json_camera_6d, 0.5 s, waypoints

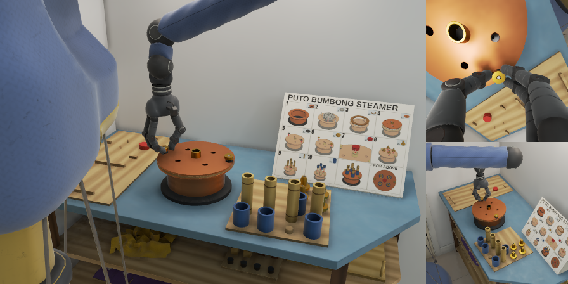R -156 12 1363, 1 92 40, -87 21 -45, 19, tips 0 -21 176, 15 17 177, -15 25 179. Base. Camera 696, 0 -92 -40
{"arm": {"position": [-0.156, 0.012, 1.363], "rotation": [0.500, 0.337, -0.798, -0.866, 0.209, -0.454], "gripper": 0.019, "thumb": [0.000, -0.021, 0.176], "index": [0.015, 0.017, 0.177], "middle": [-0.015, 0.025, 0.179]}, "base": [0.000, 0.000, 0.000]}

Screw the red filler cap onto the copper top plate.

{"arm": {"position": [-0.162, -0.017, 1.366], "rotation": [0.550, 0.328, -0.768, -0.835, 0.229, -0.500], "gripper": 0.045, "thumb": [0.000, -0.035, 0.176], "index": [0.015, 0.033, 0.178], "middle": [-0.015, 0.033, 0.178]}, "base": [0.000, 0.000, 0.000]}
